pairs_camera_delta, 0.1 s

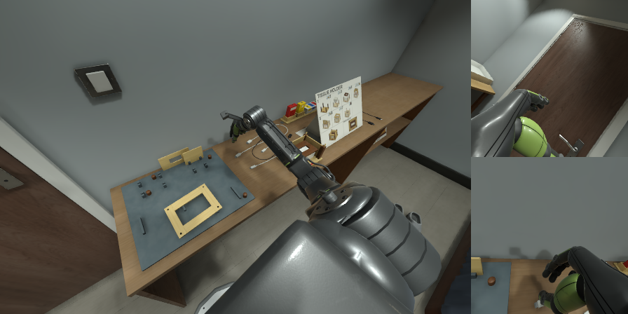R -10 -91 783, -28 65 71, -8 -75 66, 20, tips 15 29 124, 23 65 126, 6 64 125, -10 40 66, -22 39 60. L -486 301 46, -24 -69 68, 92 7 39, 96, tips 15 12 123, 21 -106 124, 4 -106 125, -13 -107 122, -28 -104 102. Base. Head -40 45. Camera 632, 0 -70 -71

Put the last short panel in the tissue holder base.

R: position x=-48 y=+4 z=-4 rotation rx=+0.0 ry=-5.6 rz=-6.4 thumb thumb_x=+0 thumb_y=+0 thumb_z=+0 index index_x=+0 index_y=+0 index_z=+0 middle middle_x=+0 middle_y=+0 middle_z=+0 ring ring_x=+0 ring_y=+0 ring_z=+0 little little_x=+0 little_y=+0 little_z=+0 | L: position x=+0 y=+0 z=+0 | base forward=+0 left=+0 turn_left=+0.0 | head pan=+0.1 tilt=+0.0
